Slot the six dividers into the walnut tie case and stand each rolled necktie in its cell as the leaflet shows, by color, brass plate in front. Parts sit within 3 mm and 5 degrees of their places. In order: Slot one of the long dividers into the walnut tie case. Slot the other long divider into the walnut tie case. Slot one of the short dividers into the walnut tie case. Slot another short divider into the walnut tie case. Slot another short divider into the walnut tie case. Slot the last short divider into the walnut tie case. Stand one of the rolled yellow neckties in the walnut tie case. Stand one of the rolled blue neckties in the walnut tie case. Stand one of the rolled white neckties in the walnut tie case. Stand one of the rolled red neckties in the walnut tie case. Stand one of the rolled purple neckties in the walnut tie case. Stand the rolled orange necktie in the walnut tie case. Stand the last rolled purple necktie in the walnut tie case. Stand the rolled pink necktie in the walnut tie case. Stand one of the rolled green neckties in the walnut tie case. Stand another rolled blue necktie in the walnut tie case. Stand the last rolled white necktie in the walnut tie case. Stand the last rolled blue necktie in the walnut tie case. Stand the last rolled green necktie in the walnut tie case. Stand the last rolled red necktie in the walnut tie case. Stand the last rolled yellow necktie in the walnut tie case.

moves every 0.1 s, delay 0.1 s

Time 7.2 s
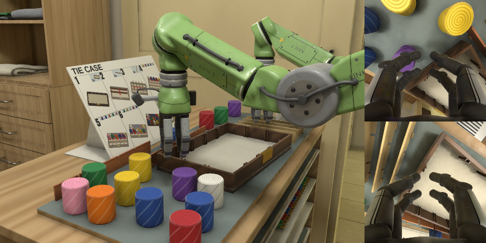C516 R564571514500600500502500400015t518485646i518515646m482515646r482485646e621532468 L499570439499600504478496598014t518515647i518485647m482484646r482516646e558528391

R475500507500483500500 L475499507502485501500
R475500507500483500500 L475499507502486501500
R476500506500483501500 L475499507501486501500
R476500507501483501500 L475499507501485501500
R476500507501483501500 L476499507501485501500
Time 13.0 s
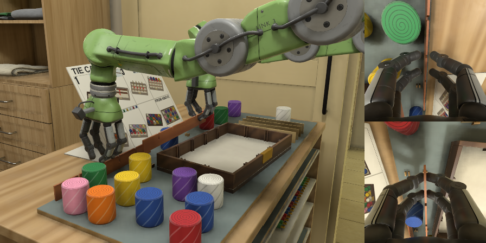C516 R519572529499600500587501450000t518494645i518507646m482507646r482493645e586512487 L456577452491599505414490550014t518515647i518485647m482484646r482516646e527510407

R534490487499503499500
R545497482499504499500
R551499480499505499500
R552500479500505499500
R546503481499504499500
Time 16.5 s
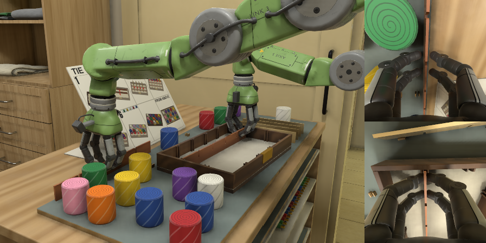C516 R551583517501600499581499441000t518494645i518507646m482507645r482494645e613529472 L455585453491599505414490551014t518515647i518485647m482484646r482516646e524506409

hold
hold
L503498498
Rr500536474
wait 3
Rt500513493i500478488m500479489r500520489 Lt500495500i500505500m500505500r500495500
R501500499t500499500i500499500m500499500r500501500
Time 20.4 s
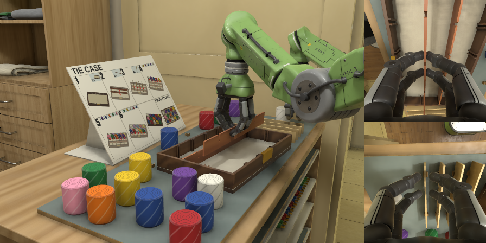C516 R602578546500600500450500413012t518486646i518514646m482514647r482486647e629532476 L539569473499600500419499558000t518506646i518493646m482493646r482506645e571532406

L502505499
hold
L500500498
hold
R501500499
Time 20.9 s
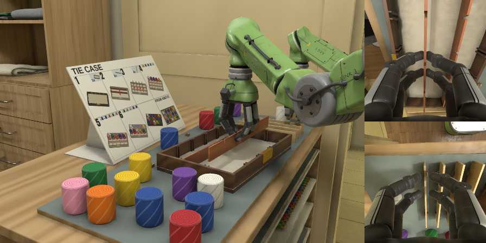C516 R602578546500600500450500413012t518486646i518514646m482514647r482486647e629532476 L541572473500600500419500559000t518506646i518493646m482493646r482506645e572533406

R500503499500501501500 L500501499500501501500
R499507499 L499502499
R499512499 L498503499500501501500
R500514499 L497502499500501501500
R500510499 L499503499
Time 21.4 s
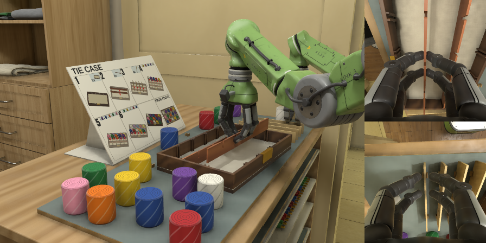C516 R601582546499600500449499414012t518486646i518514646m482514647r482486647e629533476 L541573473499600500420499560000t518506646i518493646m482493646r482506645e572534406

R500504499 L500504499500500501500
L501503500
L502502500
L502503499
L501505499
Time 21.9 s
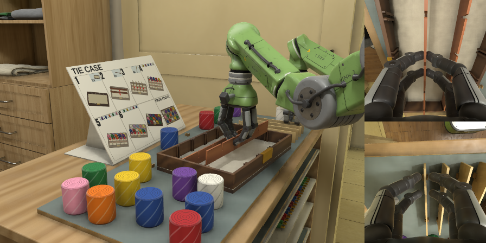C516 R601584546499600500449500414012t518486646i518514646m482514647r482486647e629535476 L541575474498600500420498560000t518506646i518493646m482493646r482506645e572534406

L500508499
L500511499501500499500
L500513498
L500512498
L500510498501500500500
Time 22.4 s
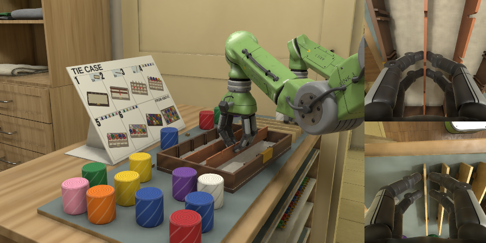C516 R601584546499600500449500414012t518486646i518514646m482514647r482486647e629535476 L541580474499600500420499560000t518506646i518493646m482493646r482506645e572537405

L500508499
L500506498
L500504499
hold
hold
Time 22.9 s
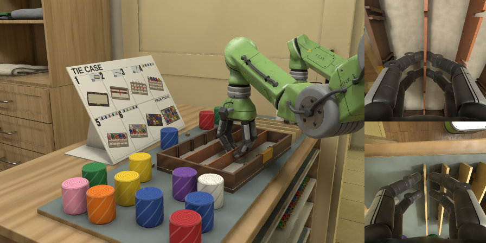C516 R601584546499600500449500414012t518486646i518514646m482514647r482486647e629535476 L541583474499600501420498560000t518506646i518493646m482493646r482506645e572538405

R500500499
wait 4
R499499499
hold
hold
hold
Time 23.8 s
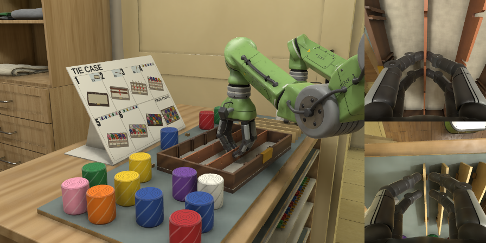C516 R601584546499600500449500414012t518486646i518514646m482514647r482486647e629535476 L541583474499600501420499560000t518506646i518493646m482493646r482506645e572538405

R500500499t500504500i500496500m500495500r500505500 Lt500486493i500522488m500521489r500480489
R500501499 L500501498t500499500i500501500m500501500r500499500
Rt500505500i500496500m500495500r500505500 Lt500501500i500499500m500499500r500501500
R500501499t500504500i500495500m500495500r500505500 Lt500501500i500499500m500499500r500501500
Rt500504500m500495500r500505500 L501501498t500502499i500499499m500499499r500501499
Rt500499500i500495500m500499500r500501500 Lt500502499i500499499m500499499r500502499
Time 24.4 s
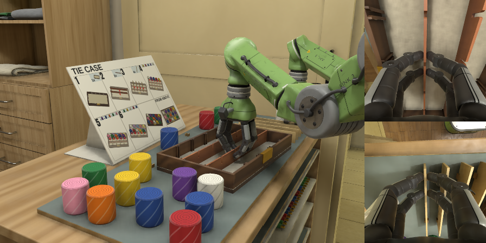C516 R601585546499600500449500414002t518491647i518509647m482509647r482491647e629535476 L540584474499600501420499560002t518508646i518490647m482490646r482508646e572538405

Rt500510495i500486493m500484492r500515492 Lt500510500i500491500m500491500r500509500
Rt500521488i500471482m500469481r500530481 L500498499t500515501i500486501m500486501r500516501
R500495499t500529481i500463472m500460470r500540470 L500492499t500518501i500483500m500482501r500519501
R500486499t500528482m500462471r500539471 L500485498t500516501i500483500m500483501r500518501
R501472499t500527483m500462472r500538472 L500473498t500511500m500488500
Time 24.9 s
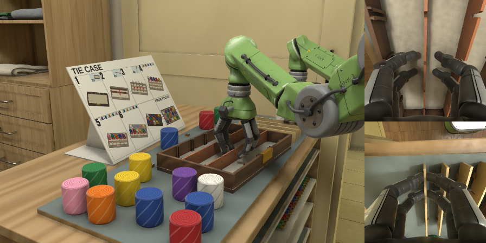C516 R601583546499600500449499414000t518493645i518507646m482507646r482493646e629535476 L540582474499600501420498560035t518526647i518475647m482475647r482525646e572538405

R501462498 L498462497500498500500
R499461496 L492461493500492500500
R495466493 L483468487500486499500
R486479484 L471481479499477499500
R476490473500501500500 L461491474499470499500
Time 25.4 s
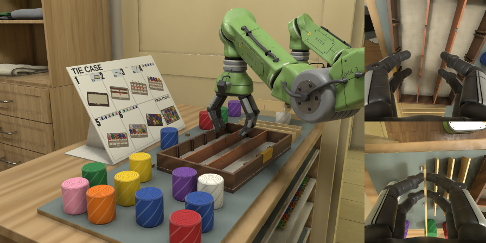C516 R600566545499600500449500414000t518494645i518507646m482507646r482493646e629528476 L536565470499600501412499548052t518534647i518466647m482466647r482534647e570531406

R469497464 L457498470499466500500
R465498459500501500500 L456499469500465500500
R463499455499501500500 L456499469500464500500
R464500454499502500500 L456499470500464500500
R465500455 L456499470500464500500
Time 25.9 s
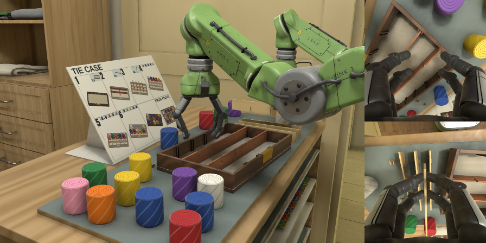C516 R582565525500600501448500415000t518494645i518507646m482507646r482493646e628528468 L513564455500600501401500487052t518534647i518466647m482466647r482534647e561530401

R465500455499501500500 L456499470500464500500
R465500454499501500500 L457499470499465501500
R466500453499502501500 L458500471499466501500
R468499452 L464500475500471500500
R469499451499501501500 L472500480500477500500
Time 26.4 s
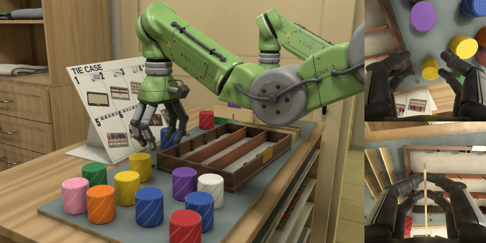C516 R565565501500600501445501416000t518494645i518507646m482507646r482493646e626530462 L490565440500600500428500431052t518534647i518466647m482466647r482534647e550529398

R469499451499501501500 L484500487500486501500
R471500451499502500500 L494500494500494501500
R472499451
R472499450499502501500
R472499450
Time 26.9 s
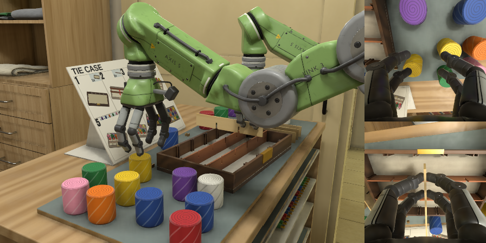C516 R549565476501600501443501418000t518494645i518507646m482507646r482493646e620530459 L484565435500600500441500419052t518534647i518466647m482466647r482534647e545529396

R474500451499501501500 L501499499
R477502456499501501500
R482505464
R489510477
R495513489
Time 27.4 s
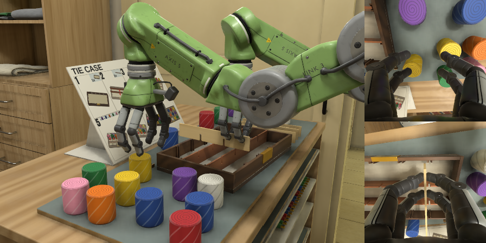C516 R537567454500600501442501419000t518494645i518507646m482507646r482493646e610532454 L484565435500600500441500419052t518534647i518466647m482466647r482534647e545530396

R499509497
hold
hold
R501499501500501500500
hold
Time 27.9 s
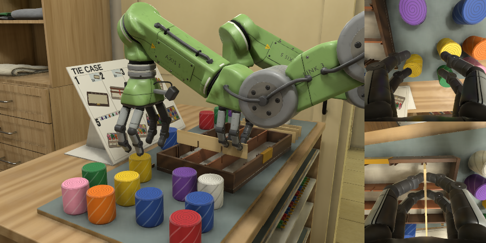C516 R536570452500600500442500419000t518494645i518507646m482507646r482493646e609535453 L484565435500600500441500419052t518534647i518466647m482466647r482534647e545530396

R501499500
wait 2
R502499500 L501499501
R502499501
Re507480500 Le505484497
Re508474500
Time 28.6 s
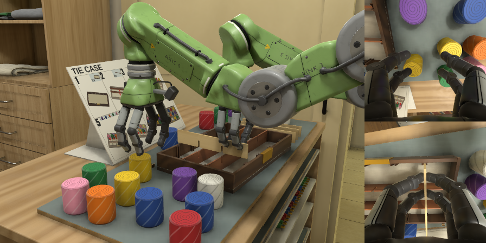C516 R536570452500600500441500419000t518494645i518507646m482507646r482493646e609535453 L484565436500600500441500419052t518534647i518466647m482466647r482534647e545529396

hold
hold
R501502500500499502500
R501503500501499503500 L501499500
R501504500501500503500
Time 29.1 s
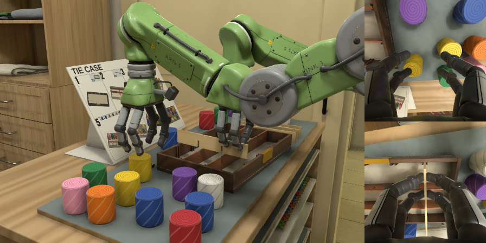C516 R536571452498600500442499419000t518494645i518507646m482507646r482493646e611529453 L484565435500600500441500419052t518534647i518466647m482466647r482534647e545529396

R501503500501500503500
R502504500
R502505499
R502504499
R502503499
